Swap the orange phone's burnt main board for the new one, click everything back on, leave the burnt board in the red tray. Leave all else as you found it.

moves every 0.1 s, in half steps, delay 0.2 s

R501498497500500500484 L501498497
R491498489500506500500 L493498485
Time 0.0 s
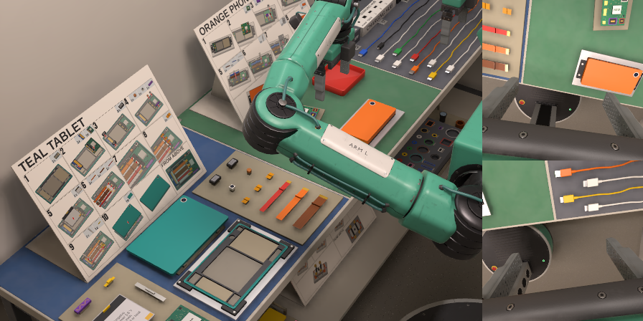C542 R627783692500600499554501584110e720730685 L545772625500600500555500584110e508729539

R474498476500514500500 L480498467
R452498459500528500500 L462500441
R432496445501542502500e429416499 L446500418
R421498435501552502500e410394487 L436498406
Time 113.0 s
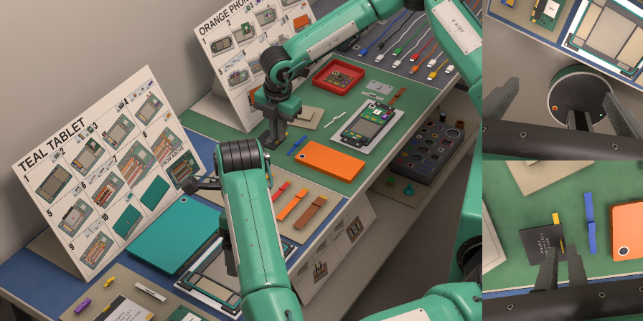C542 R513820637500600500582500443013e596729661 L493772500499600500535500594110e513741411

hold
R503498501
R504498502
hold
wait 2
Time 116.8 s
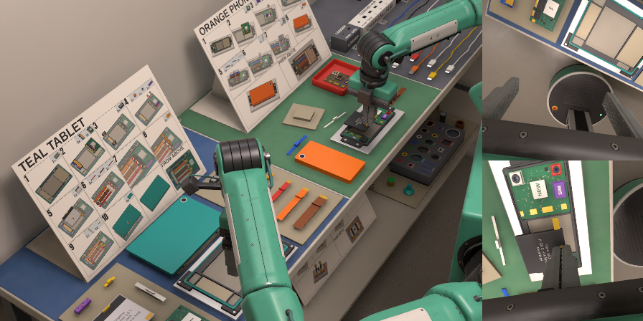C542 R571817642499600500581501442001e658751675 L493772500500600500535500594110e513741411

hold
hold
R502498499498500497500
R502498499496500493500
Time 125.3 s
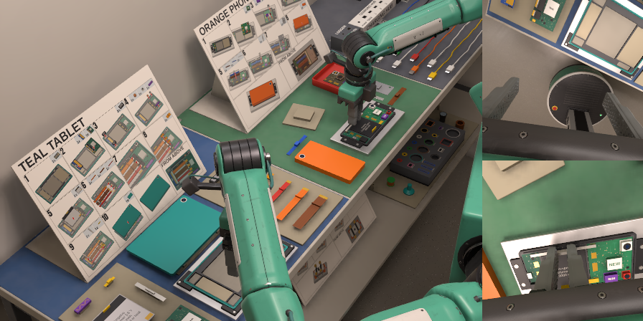C542 R562821651500600501559500581013e650746676 L493772500499600500535500594110e513741411

R502508499
R502502499497500499500
hold
hold
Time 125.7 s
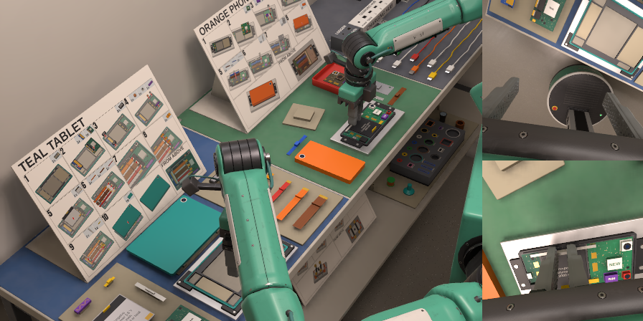C542 R562821651500600501559500581013e649746676 L493772500500600500535500594110e513741411

hold
hold
R502498499
hold
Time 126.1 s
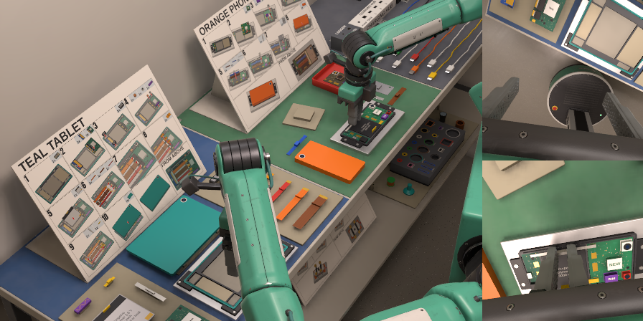C542 R562821651500600500559500581013e650746676 L493772500500600500535500594110e513741411

hold
hold
R502498499500500500510
R502498499500500500509
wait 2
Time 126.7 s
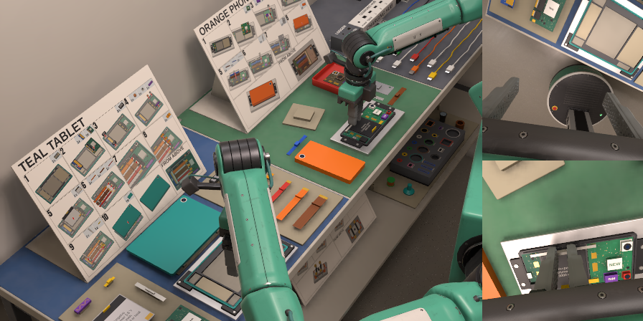C542 R562821651500600500559500581021e650746676 L493772500500600500535500594110e513741411

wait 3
R501488497
R499474498
R479470489
R453476477
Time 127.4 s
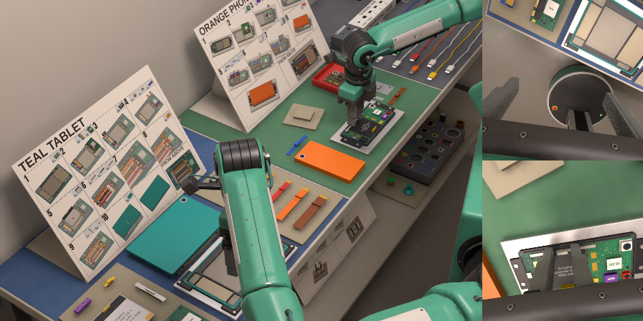C542 R562821651500600500559500581022e650746676 L493772500500600500535500594110e513741411

R431484467
R418492461500498500500
R414496458e390456477
R415498460e393468474
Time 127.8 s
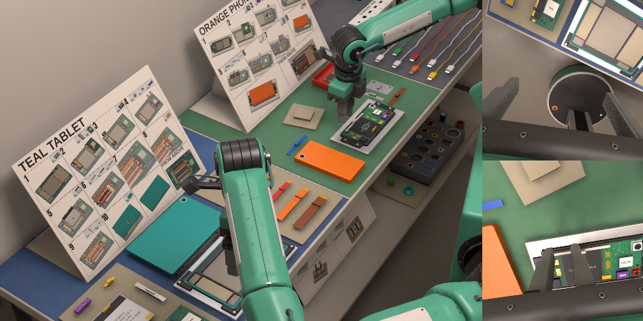C542 R553816648500600500559500581022e639737674 L493772500499600500535500594110e513741411

R415504460e396478472
R416510462501498502500e400486470
R435518469
R460526480
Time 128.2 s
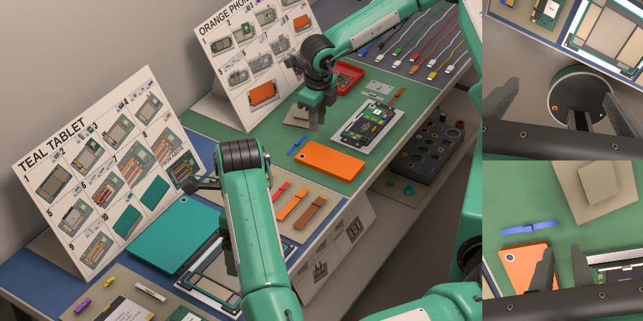C542 R535816640500600500558500581022e617729669 L493772500499600500535500594110e513741411

R483520491498500501500
R496508498
hold
hold
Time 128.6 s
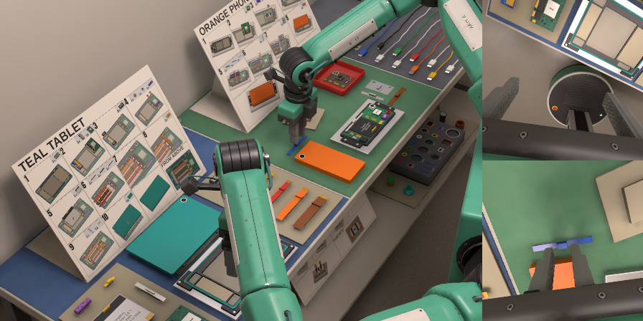C542 R525821635501600500557500582022e605729665 L493772500500600500535500594110e513741411

R502508499
R502516499
R503518501
R503512501
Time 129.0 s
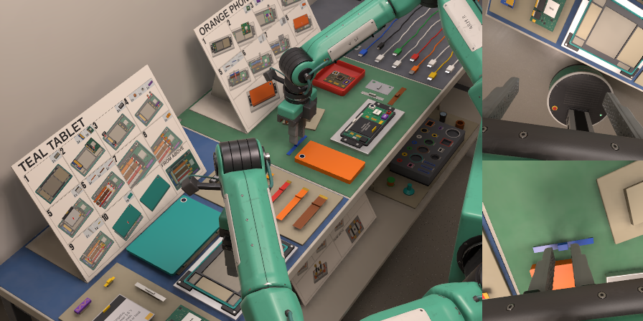C542 R524821635500600500557500582022e605730665 L493772500500600500535500594110e513741411

R502508499
hold
R502500499
R502498499500500500478
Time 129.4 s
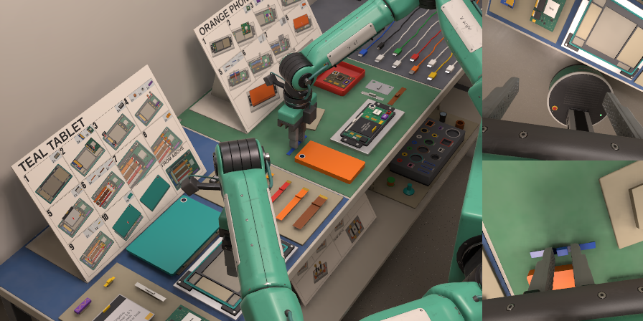C542 R525825635500600500557500582022e604731665 L493772500500600500535500594110e513741411

hold
hold
hold
hold
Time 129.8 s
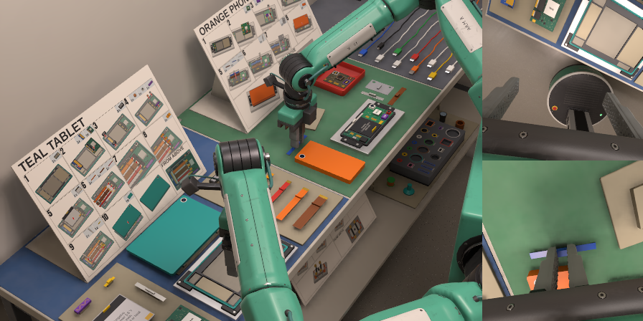C542 R525825635500600500557500582013e604731665 L493772500500600500535500594110e513741411

hold
R502496499
R502486499
R505472501
R523458507
R543450514
R570460523
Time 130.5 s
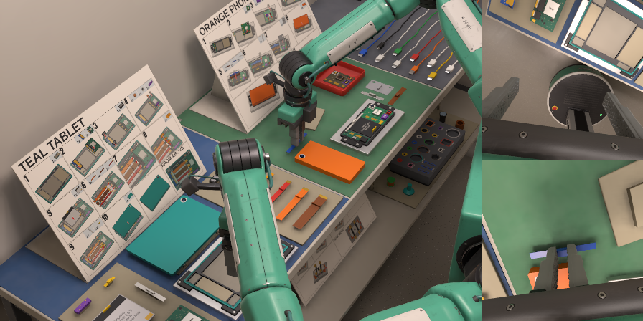C542 R525822635500600500557500582013e605730665 L493772500500600500535500594110e513741411

R591478531500502500500e596518531
R602492534e609532533
R603498536e611544529
R603504536e612556523
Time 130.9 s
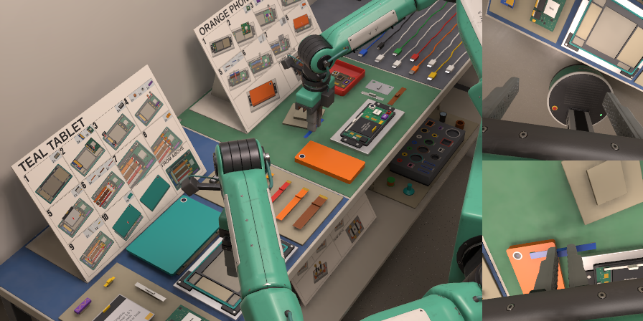C542 R538815640499600500558501582013e621729670 L493772499500600500535500594110e513741411

R598510534502502499500e609568518
R577520526
R549526515
R523520507
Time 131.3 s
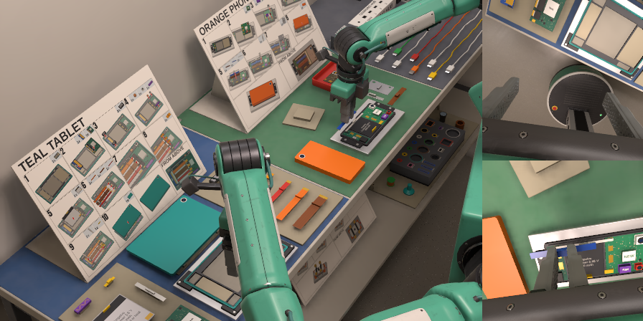C542 R559815647499600499558501581013e646742675 L493772500500600500535500594110e513741411

hold
hold
hold
R503500498
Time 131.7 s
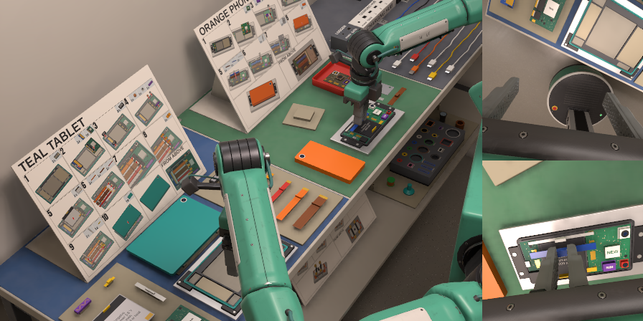C542 R565819649500600500559500581013e653748676 L493772500500600500535500594110e513741411

R503504498
R502506499
R502506499
R502508499
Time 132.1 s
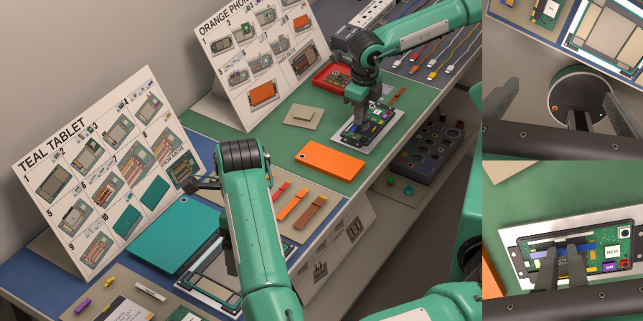C542 R565820649500600500559500581013e653748676 L493772500500600500535500594110e513741411

R502508499
R502512499
R502514499
R502514499
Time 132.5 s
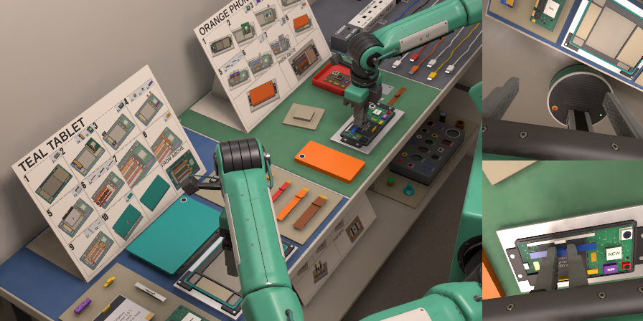C542 R565821649500600500559500581013e653748676 L493772500499600500535500594110e513741411

hold
R502508499
R502502499
hold
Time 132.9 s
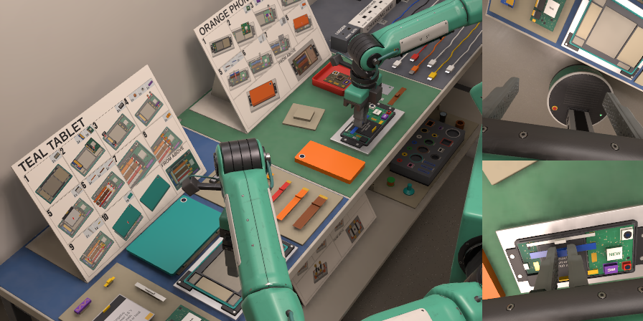C542 R565821649500600500559500581013e653748676 L493772499499600500535500594110e513741411

hold
hold
hold
R502498499
hold
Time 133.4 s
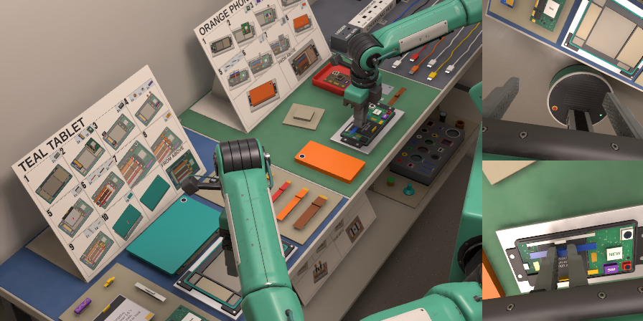C542 R565821649500600500559500581013e653748676 L493772500500600500535500594110e513741411

hold
hold
R502498499500500500510
R502498499500500500509
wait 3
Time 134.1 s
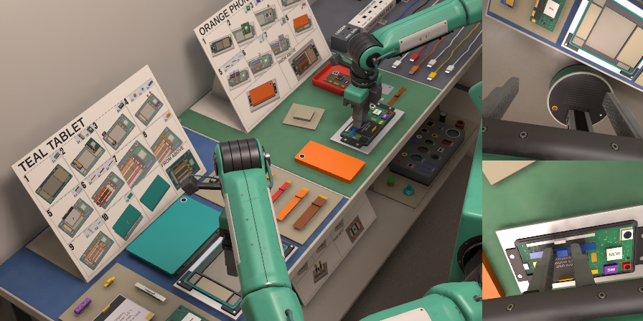C542 R565821649500600500559500581022e653748676 L493772500500600500535500594110e513741411

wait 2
R502488499
R503474501
R518470517
R539474542
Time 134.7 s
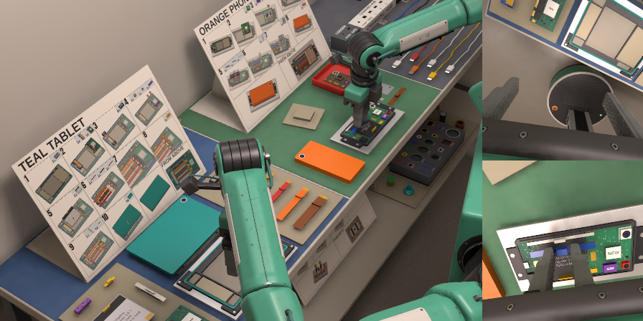C542 R566820649500600500559500581022e653748676 L493772500500600500535500594110e513741411

R557484564
R566492575
R568498578502500499500
R568500578e556608473
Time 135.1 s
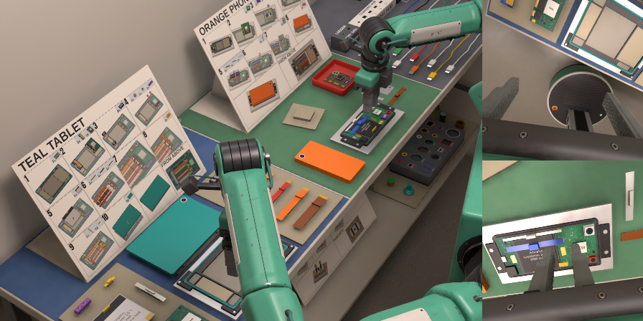C542 R574815658499600499558501581022e664759675 L493772500500600500535500594110e513741411

R568504578e550588470
R569510575502498499500e542566470
R555520560e535534477
R535528539e526514484
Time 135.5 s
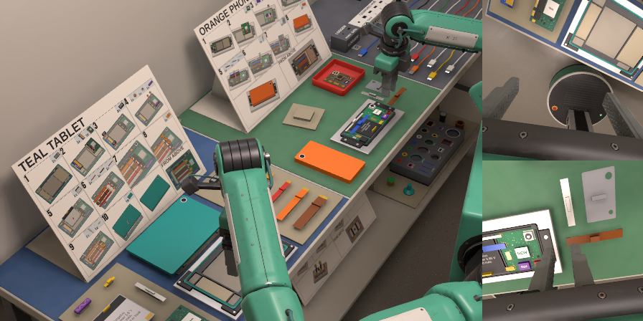C542 R588816675499600499558501581022e677783669 L493772500500600500535500594110e513741411

R518522517
hold
R502498499
hold
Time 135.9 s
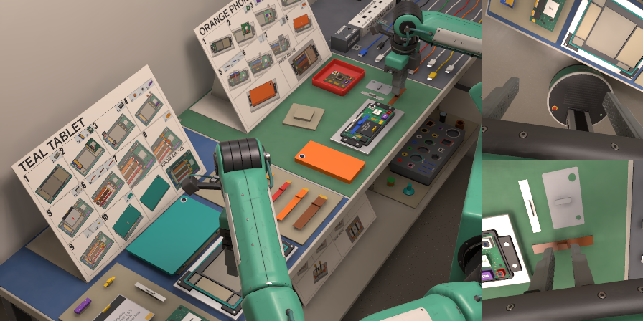C542 R595821682500600499558501582022e683789665 L493772500500600500535500594110e513741411

R502498499
R500504500
R500514500
R501516497
R501514497
R502508499
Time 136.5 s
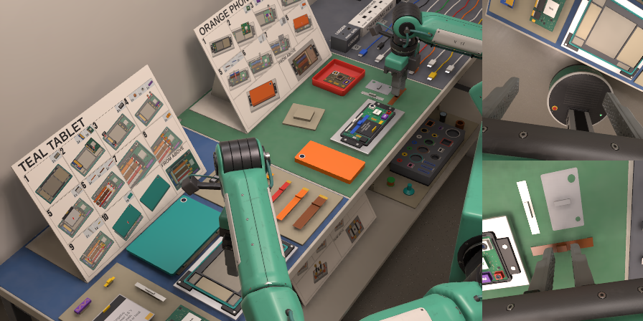C542 R594823682500600500557500582022e683789665 L493772500500600500535500594110e513741411

R502504499
hold
hold
R501498497500500500478
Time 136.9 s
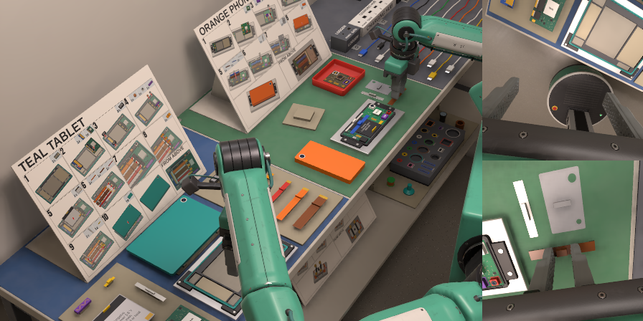C542 R595825682500600500557500582022e683790664 L493772500500600500535500594110e513741411

hold
hold
hold
hold
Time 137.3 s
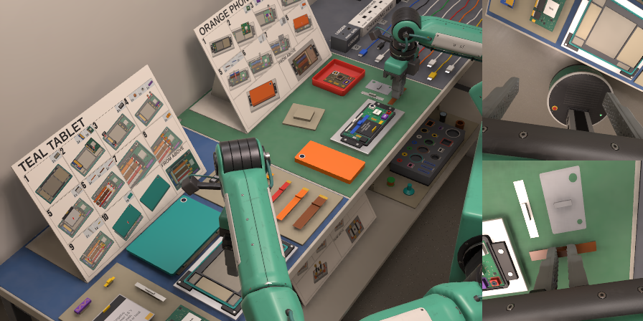C542 R594825682500600500557500582013e683790664 L493772500500600500535500594110e513741411

R502496499
hold
R502488499
R501476497
R492458484
R479448466
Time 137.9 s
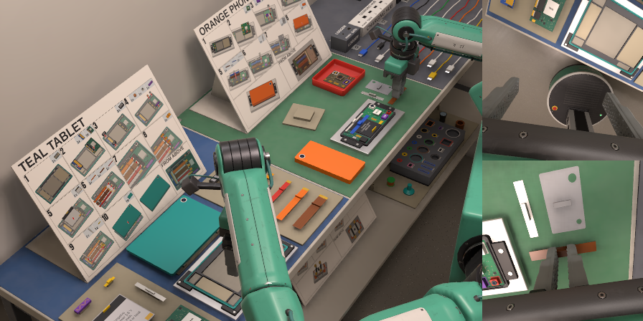C542 R595824682500600500558500582013e683790664 L493772500500600500535500594110e513741411

R461454439
R449474419500502500500
R442488409
R439496406
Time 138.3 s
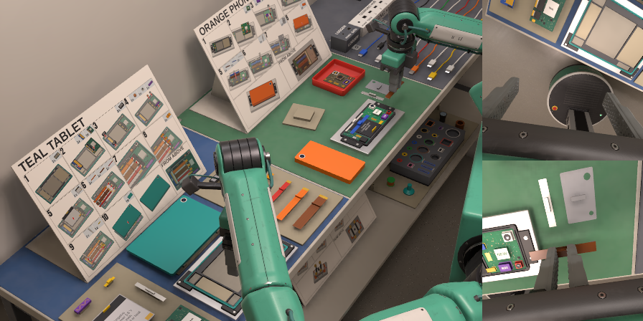C542 R590816676500600500558500582013e679784668 L493772500499600500535500594110e513741411

R439502406
R440508408
R453516426e430410512
R469526449498500501500e446448507
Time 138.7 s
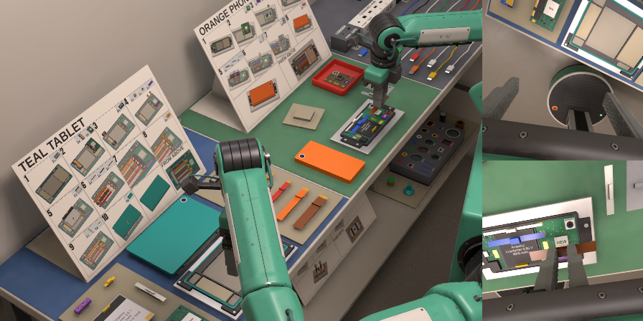C542 R577815657500600501558499581013e668765674 L493772500499600500535500594110e513741411

R486522473
hold
R501500497
hold
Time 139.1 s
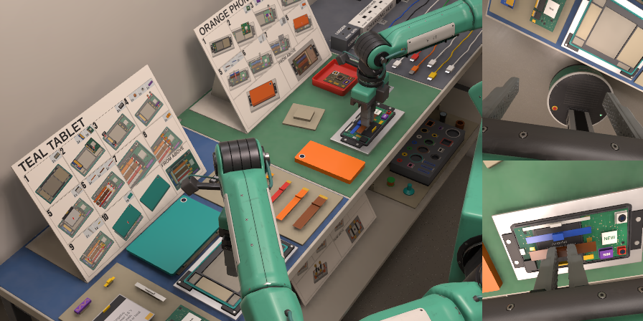C542 R569819646501600501559499581013e656752676 L493772500500600500535500594110e513741411

hold
hold
R502502499
R502506499
R502508499
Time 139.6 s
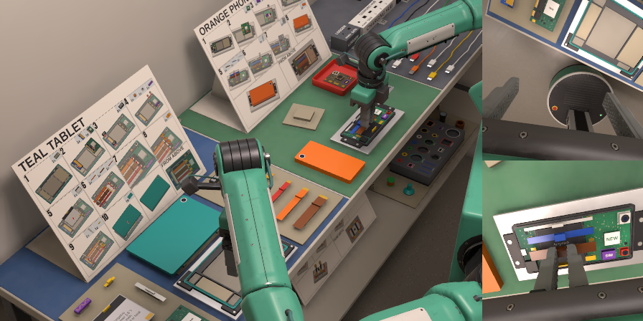C542 R569819646500600500558500581013e656752676 L493772500500600500535500594110e513741411

R502506499
R502506499
R502506499
R502512499
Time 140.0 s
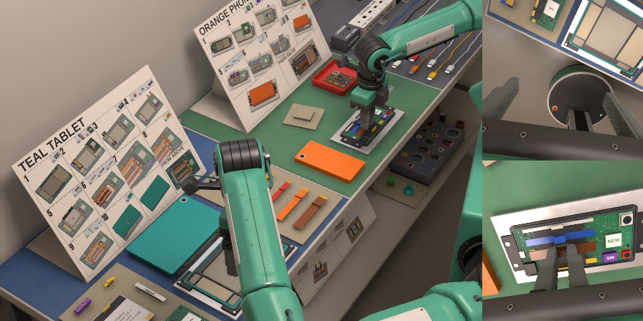C542 R569821646500600500558500581013e656752676 L493772500500600500535500594110e513741411

R502516499
hold
hold
R502508499
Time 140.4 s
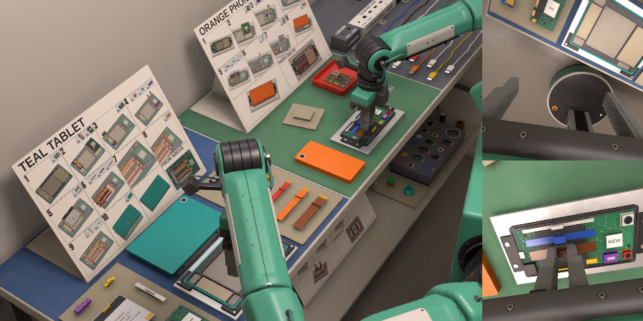C542 R569821646500600500558500581013e656752676 L493772499499600500535500594110e513741411

R502502499
hold
hold
hold
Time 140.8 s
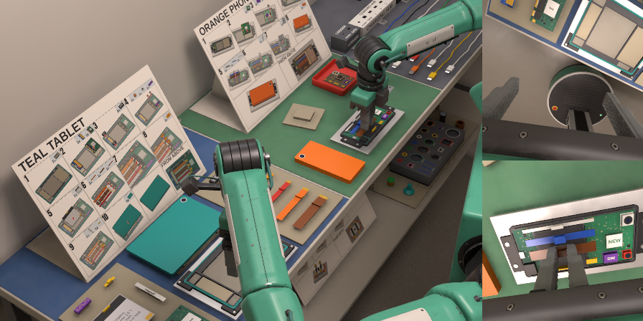C542 R569821646500600500558500581013e656752676 L493772500500600500535500594110e513741411

hold
R502498499
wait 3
R502498499500500500510
R502498499500500500509
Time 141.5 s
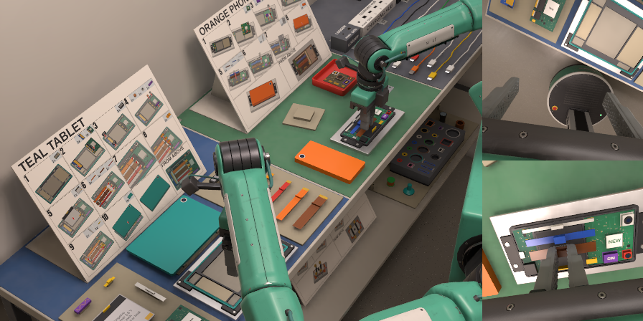C542 R569821646500600500558500581013e656752676 L493772500500600500535500594110e513741411

hold
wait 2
R502488499
R502476499
R505472516500512500500
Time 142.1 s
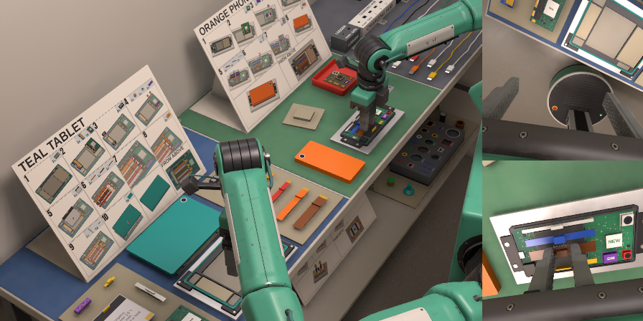C542 R569821646500600500559500581022e656752676 L493772500500600500535500594110e513741411

R510476536500528500500
R514484557500552500500
R515490568500570500507
R517494571500584500500
